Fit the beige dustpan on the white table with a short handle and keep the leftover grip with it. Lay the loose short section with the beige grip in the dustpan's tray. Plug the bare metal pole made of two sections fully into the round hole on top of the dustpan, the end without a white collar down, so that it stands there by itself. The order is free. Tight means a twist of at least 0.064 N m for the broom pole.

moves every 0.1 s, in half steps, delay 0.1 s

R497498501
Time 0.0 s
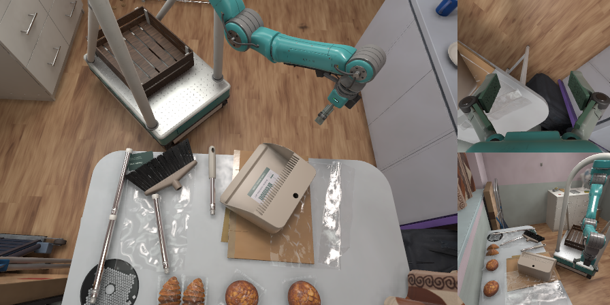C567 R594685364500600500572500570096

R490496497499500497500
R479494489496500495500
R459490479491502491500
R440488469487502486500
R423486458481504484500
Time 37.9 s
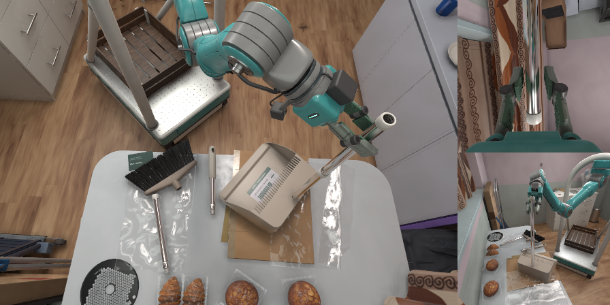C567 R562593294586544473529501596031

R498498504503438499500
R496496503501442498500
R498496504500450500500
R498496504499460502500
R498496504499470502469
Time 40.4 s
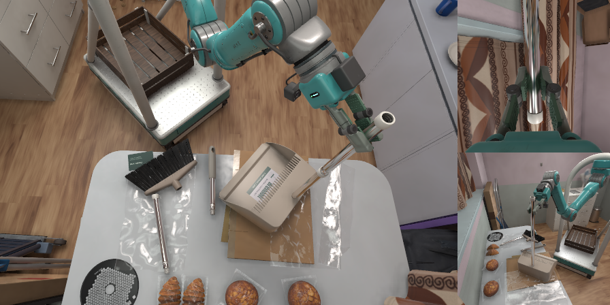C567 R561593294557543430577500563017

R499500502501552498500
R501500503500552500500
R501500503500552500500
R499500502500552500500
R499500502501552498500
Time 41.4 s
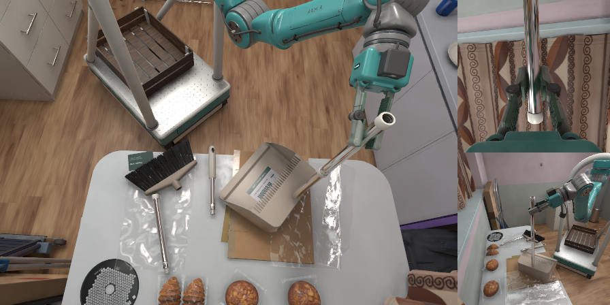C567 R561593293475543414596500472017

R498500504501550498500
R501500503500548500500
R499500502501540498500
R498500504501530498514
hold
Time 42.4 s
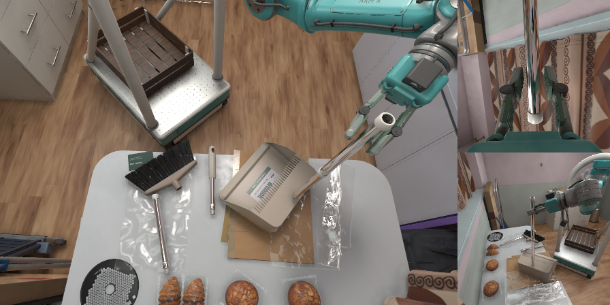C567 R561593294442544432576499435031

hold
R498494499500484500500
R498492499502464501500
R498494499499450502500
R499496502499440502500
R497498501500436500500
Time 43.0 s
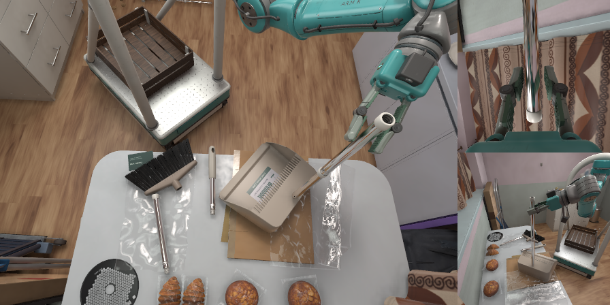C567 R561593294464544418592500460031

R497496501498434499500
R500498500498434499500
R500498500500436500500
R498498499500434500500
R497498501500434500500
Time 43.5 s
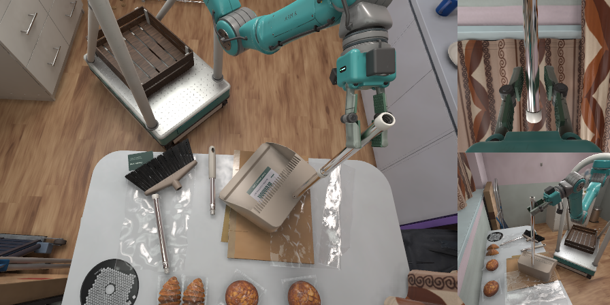C567 R561592294518544412598500521031

R499496502501434498500
R499498502503434499500
R498500499502434501500
R500498500500432500500
R499498502501432498500
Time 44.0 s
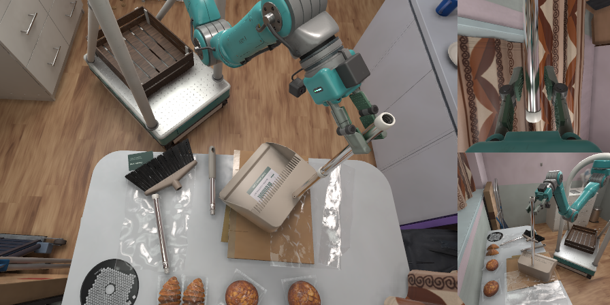C567 R562593294566544439567501574031

R496498503503434499500
R497498501503434499500
R499498502503434499500
R497498501502438501500
R496496503502442501500
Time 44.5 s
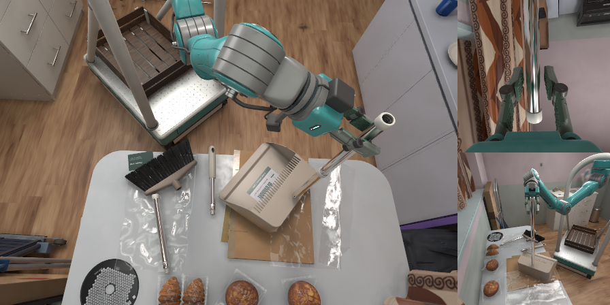C567 R562593294589544489512500599031

R498496504500450500500
R498496504500460500500
R498496504500470500469
R497496505499484502500
R498498504
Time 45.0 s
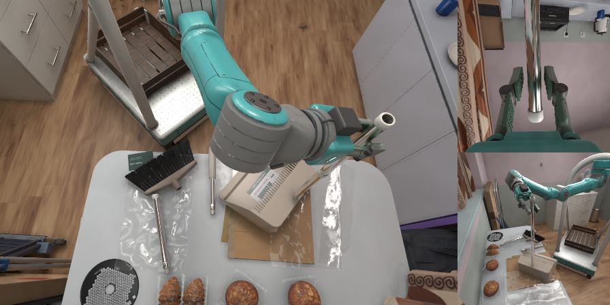C567 R561592294587543524473500596031

hold
hold
hold
R499498502500506500500
R498500504500518500500
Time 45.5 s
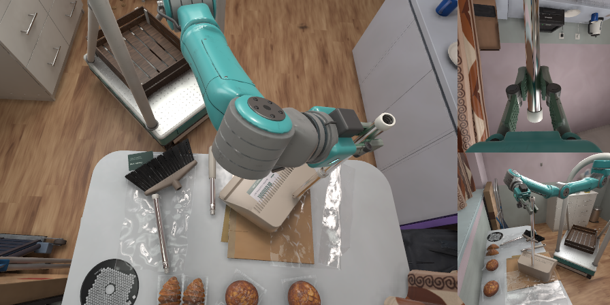C567 R561592294586544524473500596017

R498502504499532497500
R498502504499544497500
R501502503500552500500
R501502503500556500500
R501502503501556498500
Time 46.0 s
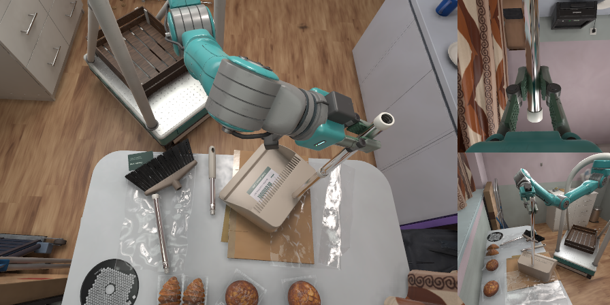C567 R561592294589544491510500599017

R501502503501554498500
R499502502500554500500
R499502502500556500500
R499502502501556498500
R499500502500556500500
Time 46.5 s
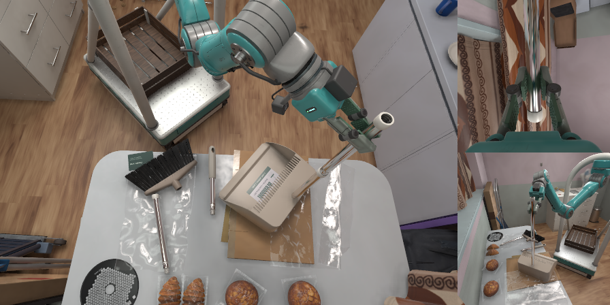C567 R561593294573543448558500581017

R501500503500556500500
R501500503500556500500
R499500502500556500500
R499500502501556498500
R499500502501556498500
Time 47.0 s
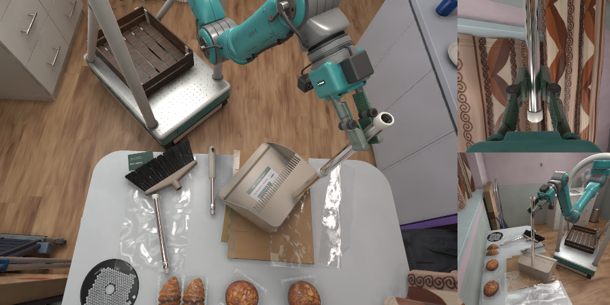C567 R561593294538543418591500542017

R499500502500556500500
R499500502500558500500
R499500502500558500500
R500500504501556498500
R500500504501556498500
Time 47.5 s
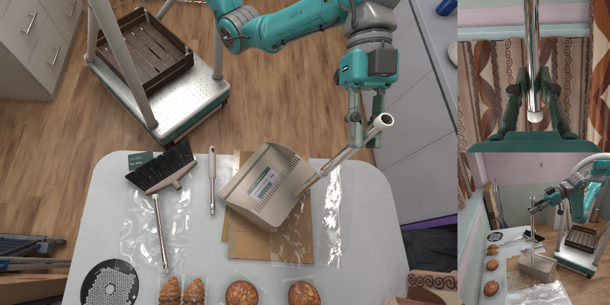C567 R561593293492543410600500491017

R498500504501556498500
R499500502501556498500
R501500503501552498500
R498500504501542498500
R498500504501530498514
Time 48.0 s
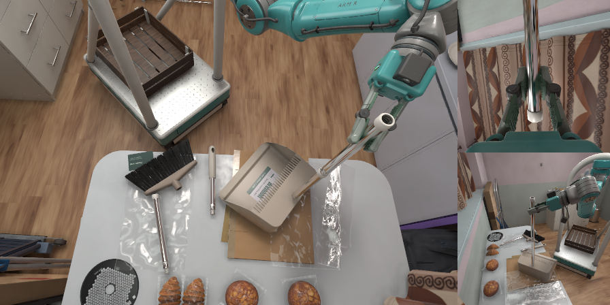C567 R561593294450543425583500444017

hold
R498498504501504498500
hold
R499500502
hold
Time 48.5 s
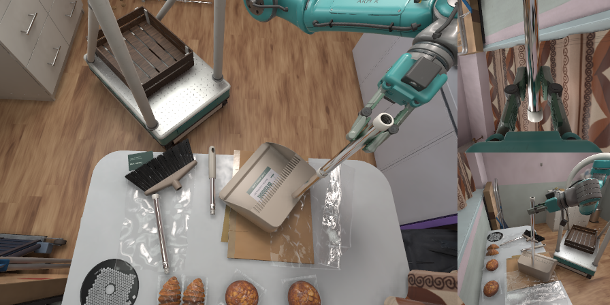C567 R560593294443544431577499436031

hold
hold
hold
R499494502500484500500
R499492502501466503500
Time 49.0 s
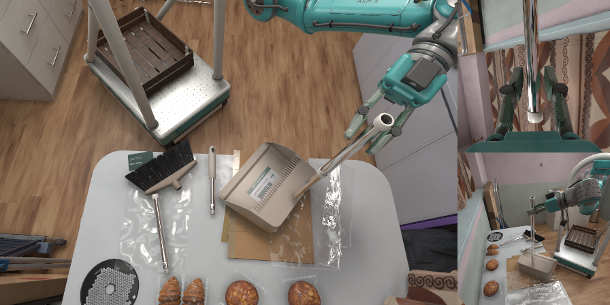C567 R561593294446544428580499440031

R497496501501450503500
R498496499500440500500
R497498501498438499500
R499498502498438499500
R499498502500436500500
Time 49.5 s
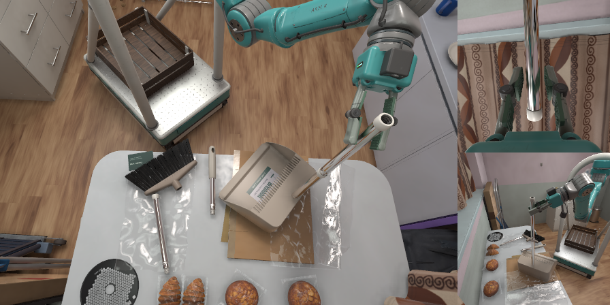C567 R561593294491544411599500490031

R498496499500436500500
R498496499500436500500
R499498502500436500500
R499498502501434498500
R500498500501434498500
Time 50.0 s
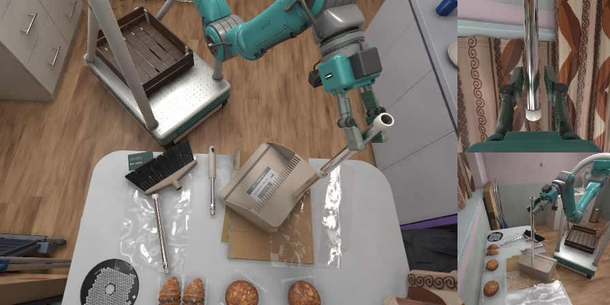C567 R561592294544544421587501549031

R498498499500436500500
R497500501502436501500
R497500501503434499500
R499496502503434499500
R499498502502434501500
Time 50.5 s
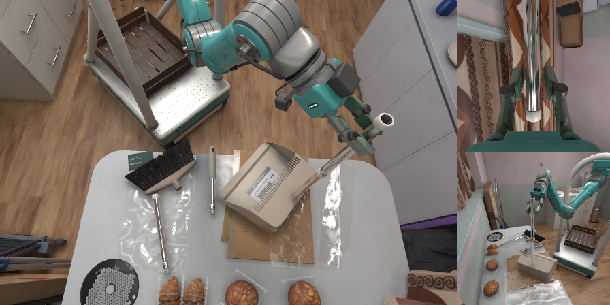C567 R561592294581544461544501590031

R497498501502434501500
R497498501503436499500
R496496503503438499500
R498496504500448500500
R498496504500460500469
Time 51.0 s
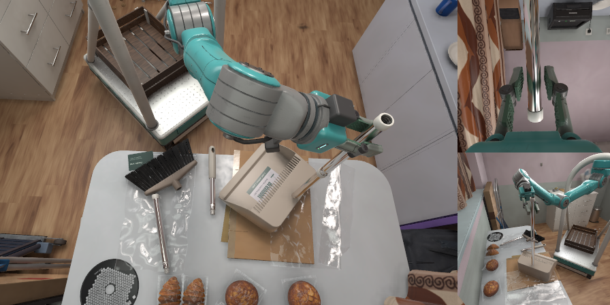C567 R561592294589543511487500599031

R497498505499476502500
R497496505499492502500
hold
hold
R499498502
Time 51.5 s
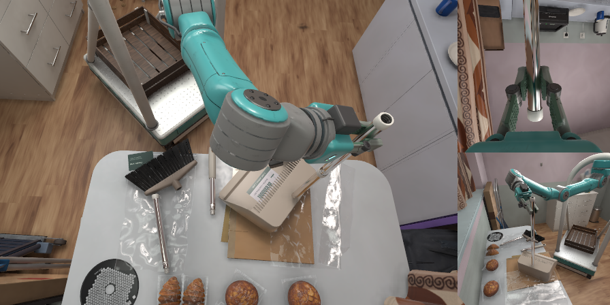C567 R561592294587544521477500597017

R499498502500502500500
R499498502500512500500
R498500504498526499500
R498500504498538499500
R499500502498548499500
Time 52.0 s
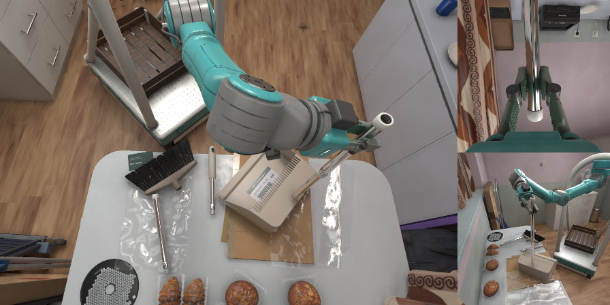C567 R561592294590544505494500600017

R501500503500552500500
R501500503501554498500
R501500503499554497500
R501500503500554500500
R501500503500554500500
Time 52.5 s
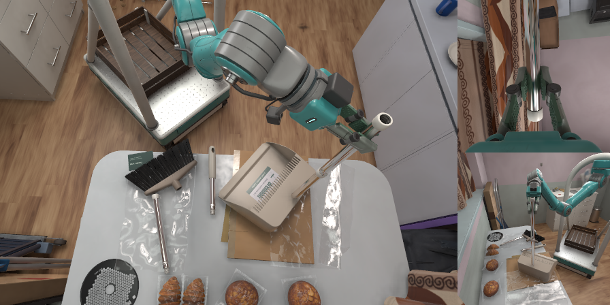C567 R561592294581544461543500590017

R499500502501554498500
R499500502501554498500
R501502503500554500500
R501500503500556500500
R499500502501556498500
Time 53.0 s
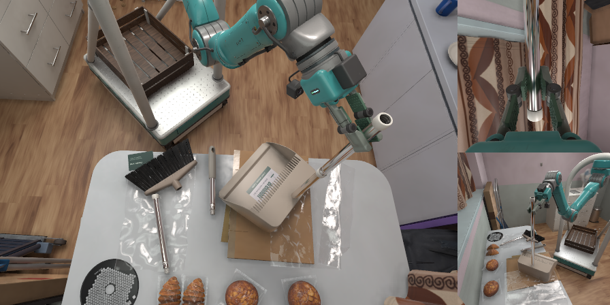C567 R561593294552543426582500558017

R499500502501554498500
R501500503500554500500
R500502504500556500500
R497504505499556497500
R497504505499556497500
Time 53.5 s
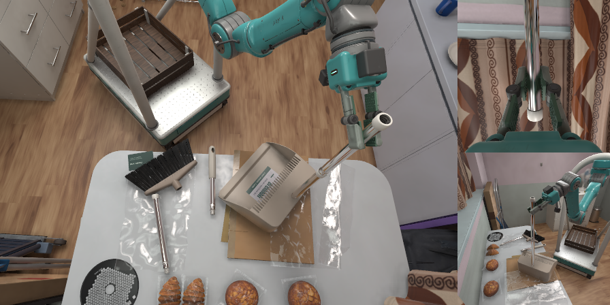C567 R560593294510543410599499511017

R498506504501554498500
R498506504501546498500
R498504504501538498500
R500504504501530498500
R498504504501524498500
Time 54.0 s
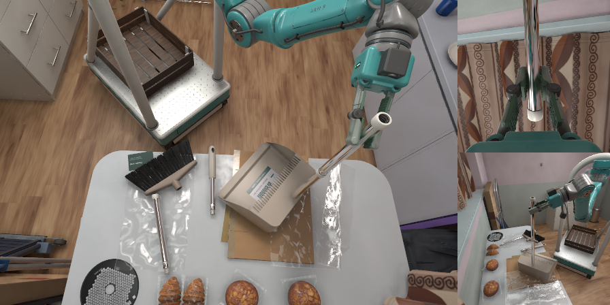C567 R560593294475542413596499472017

R498504504501524498500
R499506502501528498500
R501506503501532498500
R498504504502532496500
R498504504502528496500
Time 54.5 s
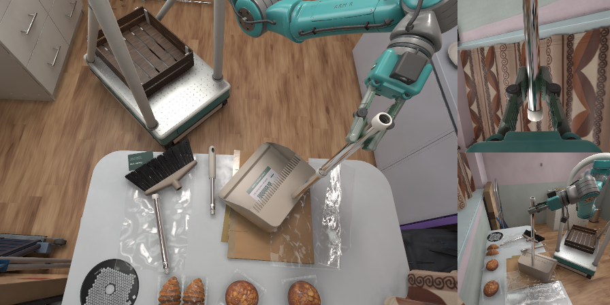C567 R560593294453543422585499448017

R500504504501522498500
R500504504501514498500
hold
R498504504
hold
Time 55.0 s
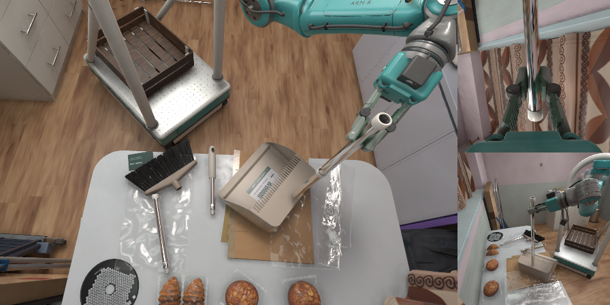C567 R560593294446543428580499439017

hold
R499500502503502499500
R500496500504502500526
hold
hold
R498496504500500500500
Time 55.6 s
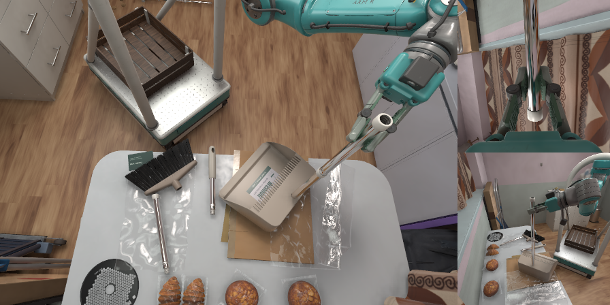C567 R560593294445544429579500439022

hold
R499496502
R499496502
R505500512
R513508523
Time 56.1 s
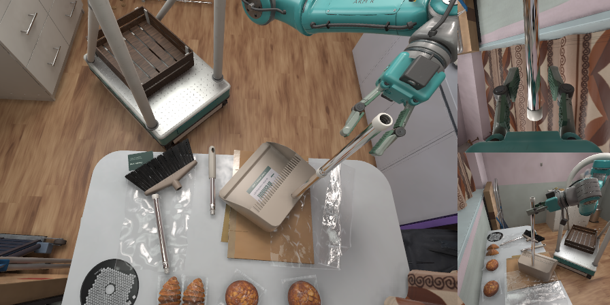C567 R561593295445544429579500439043

R521520538498498499500
R521534551497498496500
R504558554499496493500
R479574545503492490500
R455582531508488488500
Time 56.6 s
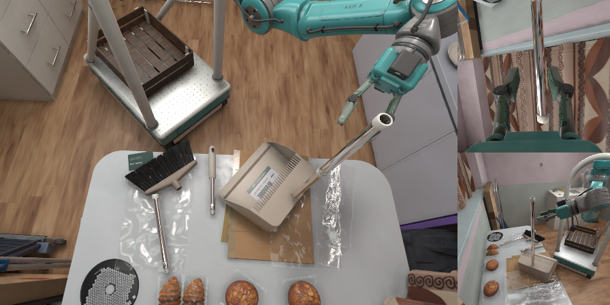C567 R563606307450546426582496442043

R440582521514484487500
R433582513517482489500
R430580509521482490500
R430578509522480493500
R431578507522480493500
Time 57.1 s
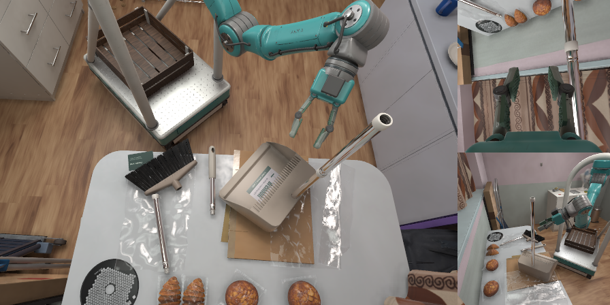C567 R546629310469562428590495457043

R431578507523480494500
R430576509523480494500
R430576509525482495500
R432578510527482496500
R432578510529480497500
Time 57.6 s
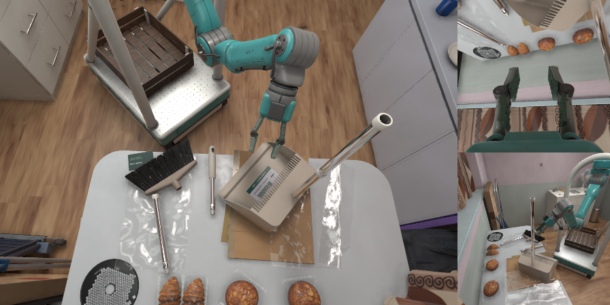C567 R527651312485579440597498474043

R432576510531480496500
R432574510531482496500
R435572512530482498500
R440572512532482499500
R444570509532484499500
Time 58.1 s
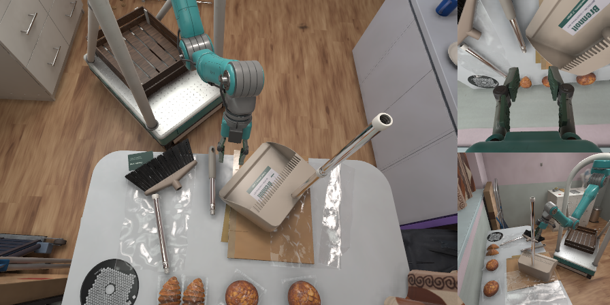C567 R509672315497593464600501492043

R448576509532484499500
R452580509530486498500
R465580507526490498500
R478572504520494501500
R489554503511498501500
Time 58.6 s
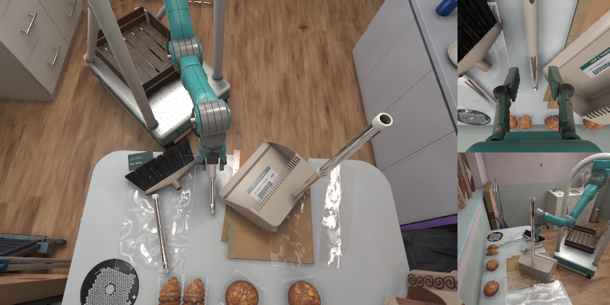C567 R498694317500599489600500504043

R496536503
R498518504
R499504502500500500500
hold
hold
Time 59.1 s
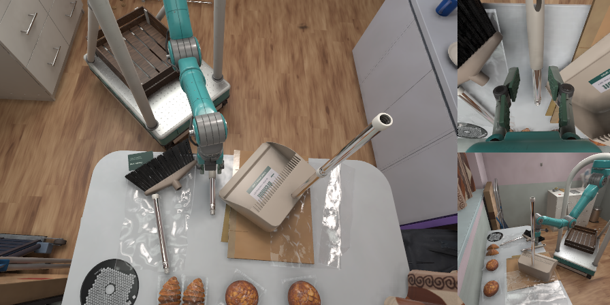C567 R498700317500600491600500504043

hold
hold
R501496503
R504496502
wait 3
R499510502
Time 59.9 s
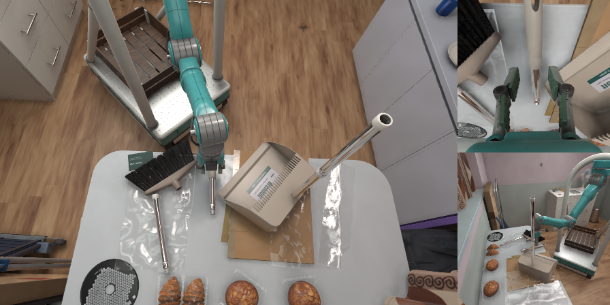C567 R498700317500600491600500504043

R502526501
R504538502
R502542501500498500500
R499536502
R499524502
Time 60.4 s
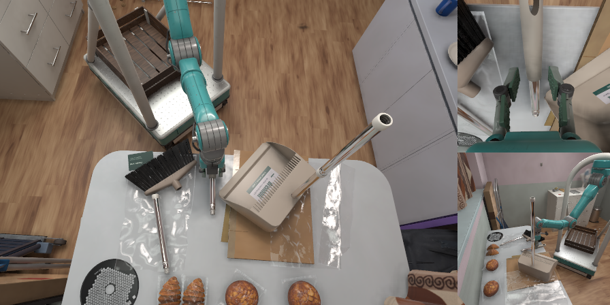C567 R499710317500600492600500505043

R499510502
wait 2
R499496502500500500460
R499498502500500500460
R499498502500500500460
hold
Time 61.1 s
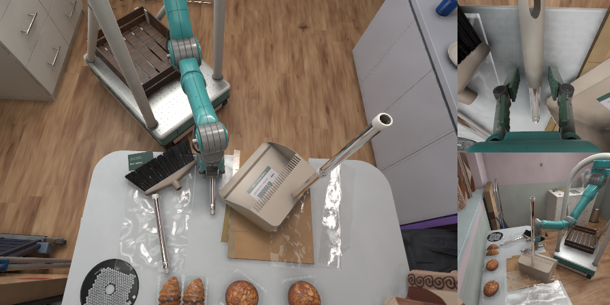C567 R499711317500600492600500505037

R499496502500500500469
hold
hold
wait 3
R499484502
R502468501498502499500
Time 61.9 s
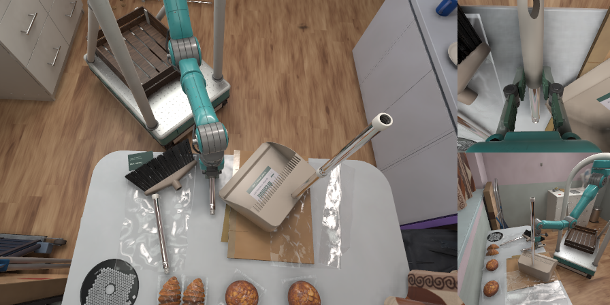C567 R499711317500600492600500505022

R504450502493508496500
R509438505489516494500
R520440508490526493500
R532452512493532492500
R545466517494532490500
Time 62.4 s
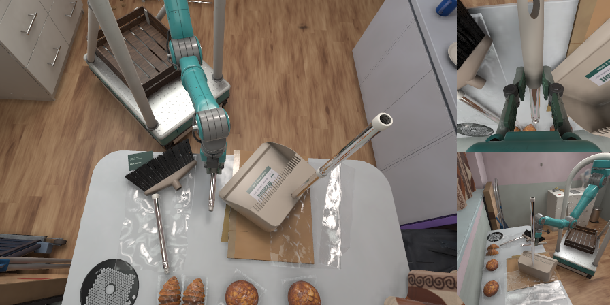C567 R502698318503599484599495489022

R553480519496532491500
R557492520498534490500
R559500521500536491500
R559504521502534492500
R559506517504534493500
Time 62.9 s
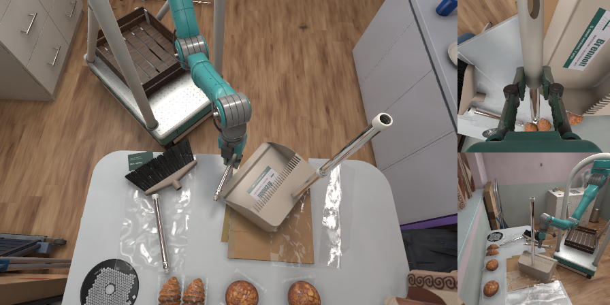C567 R518695323505598481590487458022

R560508511505532494500
R558510505506530497500
R544510498505520498500
R528508490504508500500
R512502490
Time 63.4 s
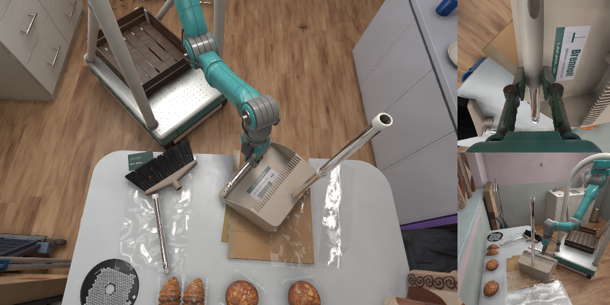C567 R532698324504599485576487436022

R503498499
hold
R499498502500500500500
R500498500
R505502496502500501500
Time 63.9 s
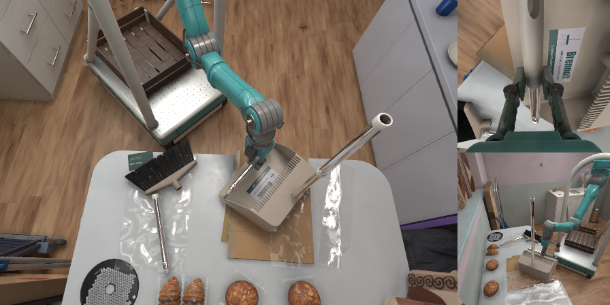C567 R533699323503599486576488436022

R512510490503500504500
R522520484505500507500
R525526482506500510500
R519528485507500508500
R509526491505500507500
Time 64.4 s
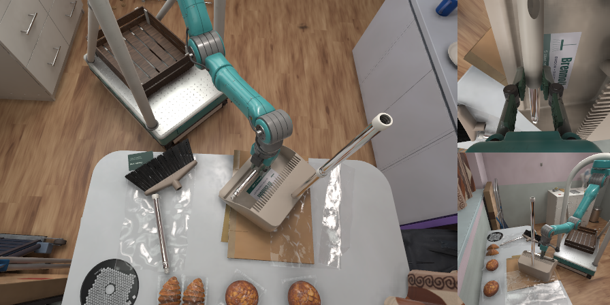C567 R538704319497600490576496436022

R504522497504500505500
R500514500
R499506502
hold
hold
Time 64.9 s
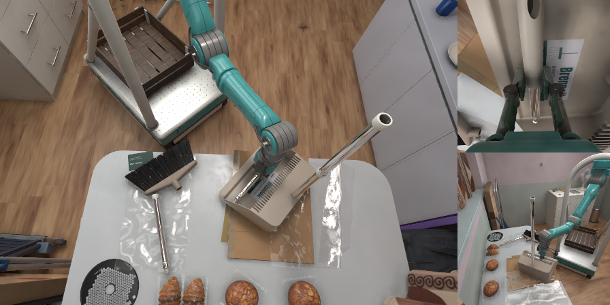C567 R539709318495600493576500436022

hold
hold
R497500501
hold
hold
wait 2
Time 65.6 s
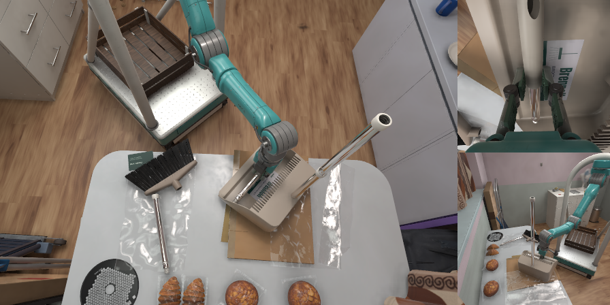C567 R539709318495600493576500436022

R499500502500500500516
hold
hold
hold
hold
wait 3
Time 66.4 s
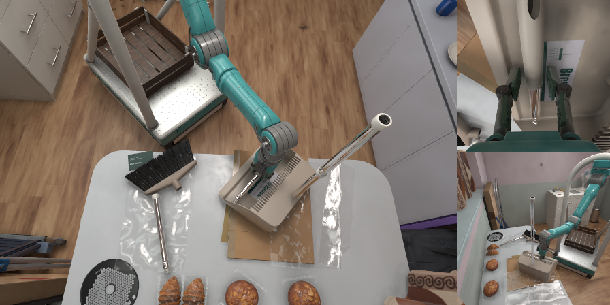C567 R539709318495600493576500436038

R499490502
R499480502
R498464504496500498500
R499450506493500496500
R492438512486500493500
R477430518477500488500
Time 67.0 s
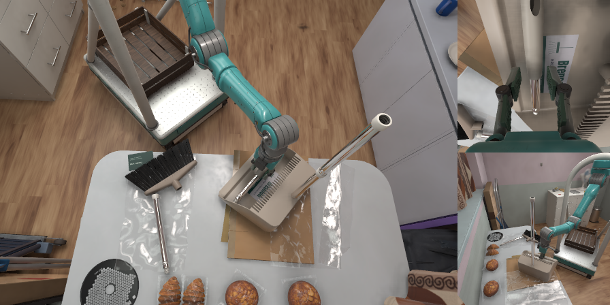C567 R539701319497599489576495436038

R468434522475500487500
R468442522477500488500
R475454518484500492500
R479468514491500495500
R486480509
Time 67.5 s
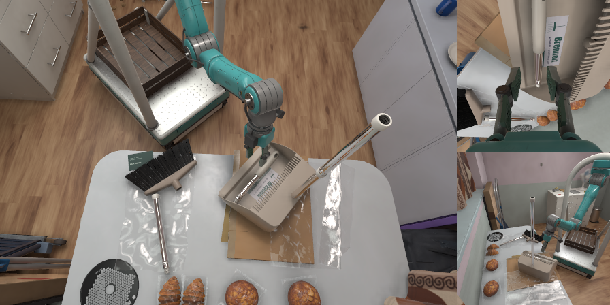C567 R532685324507595470575475439038

hold
R499496502
hold
hold
hold
